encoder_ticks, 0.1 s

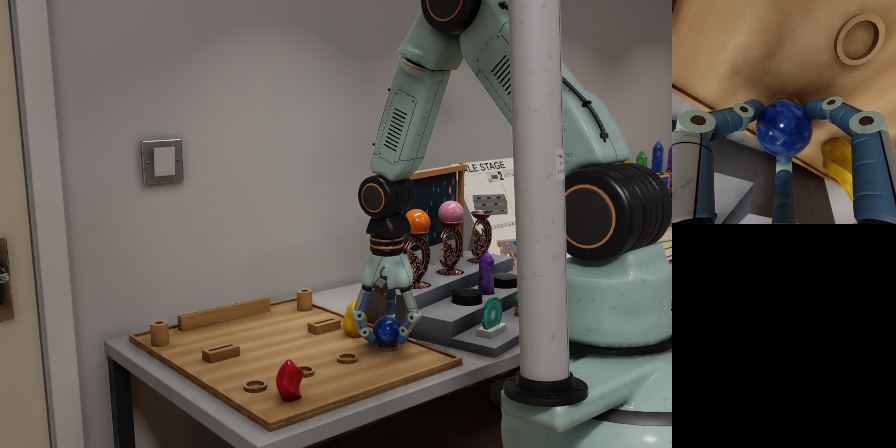R joints -3 30 124 -7 20 -1, 409 13 39, 4 -4 -100, 98 20 3, 46, tips 0 -30 146, 26 16 146, -28 16 146. Torso joints 319. Base. Camera -535 857 469, 78 -60 -18, -62 -79 -2
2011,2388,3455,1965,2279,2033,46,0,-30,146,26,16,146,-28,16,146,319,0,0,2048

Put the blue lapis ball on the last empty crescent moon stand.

2020,2361,3461,1974,2299,2016,31,0,-8,137,-2,-1,132,2,-1,132,319,0,0,2048
